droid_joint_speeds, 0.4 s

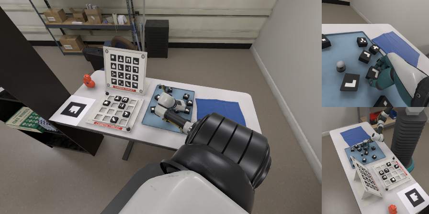R joints -5 32 87 -4 -95 128, 301 -552 29, 17 -12 -98, -57 -82 0, 22, tips 15 21 124, 15 72 125, 6 44 74, -10 40 66, -21 39 59. Torso joints 415. Base. Head -50 51. Camera 42 -64 732, 40 -48 -78, -77 -64 0

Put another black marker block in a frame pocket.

[-0.07, 0.21, 0.37, 0.21, -0.30, 0.02, 0.94, 0.002, 0.028, -0.006, 0.003, -0.023, -0.005, 0.000, 0.000, -0.009, 0.000, 0.000, -0.010, 0.003, 0.001, -0.010, 0.000, 0.000, 0.000, 0.000, 0.00, 0.00]
